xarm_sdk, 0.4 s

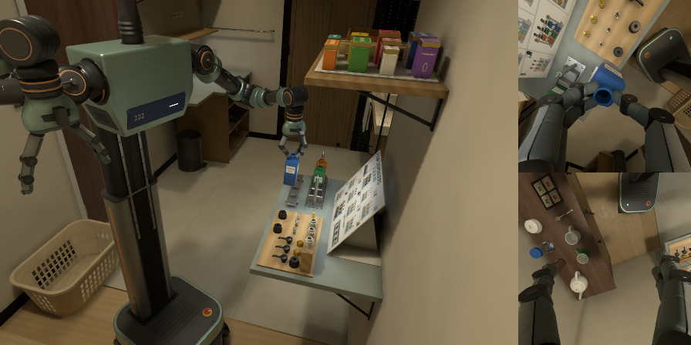R 327 -394 552, 0 0 -100, 0 100 0, 126, tips 0 -75 146, 12 74 147, -12 74 147. L 398 400 283, 3 3 -100, -66 -75 -4, 16, tips 0 17 144, 12 -16 146, -12 -16 146. Base. Camera 939 -649 882, -48 72 -51, 82 57 3
right.set_servo_cartesian([326.7, -394.2, 552.5, 180.0, 0.2, -180.0])
right.set_gripper_position(850)
right.move_thumb(0.0, -74.9, 145.6)
right.move_index(11.5, 73.6, 146.7)
right.move_middle(-11.5, 73.6, 146.7)
left.set_servo_cartesian([398.3, 400.5, 282.7, -177.8, -0.2, -41.6])
left.set_gripper_position(105)
left.move_thumb(0.0, 17.2, 144.0)
left.move_index(11.5, -15.5, 146.4)
left.move_middle(-11.5, -15.5, 146.0)
base.move(0.0, 0.0, 0.0)

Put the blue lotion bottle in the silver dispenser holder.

right.set_servo_cartesian([332.2, -395.1, 550.3, 180.0, -0.1, -180.0])
left.set_servo_cartesian([400.3, 414.3, 273.7, -177.9, -0.1, -41.5])
left.set_gripper_position(8)
left.move_thumb(0.0, -10.2, 129.2)
left.move_index(11.5, 9.3, 134.4)
left.move_middle(-11.5, 8.3, 135.1)
base.move(-0.4, 0.0, 0.0)
